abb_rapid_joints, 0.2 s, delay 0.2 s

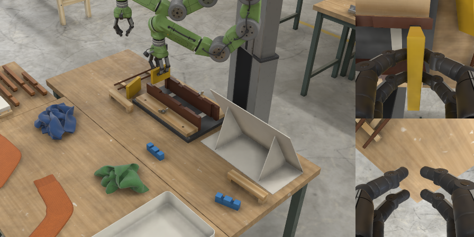R joints 30 -7 56 69 107 162 102, 444 -406 220, 0 0 -100, 91 -41 0, 15, tips 19 -16 147, 18 15 147, -18 16 147, -18 -16 147. L joints -40 -2 32 84 118 150 -96, 391 -61 152, 0 0 -100, 27 -96 0, 12, tips 19 14 145, 18 -14 145, -18 -14 145, -18 14 145. Torso joints 825. Base. Camera 1128 1674 1273, -35 -72 -60, -90 43 1
T_ROB_R: MoveAbsJ [29.7,-7.1,56.0,69.0,107.2,162.3,101.7], vmax, fine, tool0;
T_ROB_R: g_MoveTo 14.9;
T_ROB_R: Set_thumb [18.6,-15.6,146.7];
T_ROB_R: Set_index [18.4,15.3,146.9];
T_ROB_R: Set_middle [-18.4,15.6,146.8];
T_ROB_R: Set_ring [-18.4,-15.5,146.7];
T_ROB_L: MoveAbsJ [-39.8,-2.3,32.0,84.0,118.4,149.6,-96.0], vmax, fine, tool0;
T_ROB_L: g_MoveTo 11.6;
T_ROB_L: Set_thumb [18.8,13.8,145.4];
T_ROB_L: Set_index [18.4,-13.8,145.5];
T_ROB_L: Set_middle [-18.4,-14.0,145.2];
T_ROB_L: Set_ring [-18.4,13.6,145.4];
Set_torso [824.9];
Set_base [0.0,0.0,0.0];

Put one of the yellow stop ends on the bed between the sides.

T_ROB_R: g_MoveTo 15.0;
T_ROB_R: Set_index [18.4,15.2,146.9];
T_ROB_R: Set_middle [-18.4,15.8,146.3];
T_ROB_L: MoveAbsJ [-39.8,-1.6,29.0,84.8,121.2,146.1,-93.1], vmax, fine, tool0;
T_ROB_L: g_MoveTo 0.0;
T_ROB_L: Set_thumb [18.7,-7.4,134.9];
T_ROB_L: Set_index [18.4,17.2,128.0];
T_ROB_L: Set_middle [-18.4,16.7,127.8];
T_ROB_L: Set_ring [-18.4,-16.8,127.9];
Set_base [0.1,0.0,0.0];
